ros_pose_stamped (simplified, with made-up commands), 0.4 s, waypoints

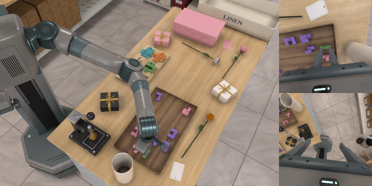R 521 1 401, 0 0 -100, 0 -100 0, 128. L 686 460 58, -1 0 -100, 50 -86 -1, 25. Base. Camera 1048 244 1142, -51 25 -82, 45 89 0
right_pose: {position: {x: 0.5205, y: 0.0012, z: 0.4015}, orientation: {x: 1.000, y: 0.000, z: -0.001, w: 0.001}}
right_gripper: {position: 0.1280}
left_pose: {position: {x: 0.6862, y: 0.4603, z: 0.0579}, orientation: {x: -0.966, y: -0.260, z: 0.004, w: 0.003}}
left_gripper: {position: 0.0245}
base: {forward: 0.0000, left: 0.0000, turn_left: 0.000}

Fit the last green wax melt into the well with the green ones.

right_pose: {position: {x: 0.5202, y: 0.0014, z: 0.4016}, orientation: {x: 1.000, y: 0.000, z: 0.000, w: 0.000}}
left_pose: {position: {x: 0.6873, y: 0.4596, z: 0.0466}, orientation: {x: -0.964, y: -0.264, z: 0.001, w: 0.000}}
base: {forward: -0.0001, left: 0.0001, turn_left: 0.000}
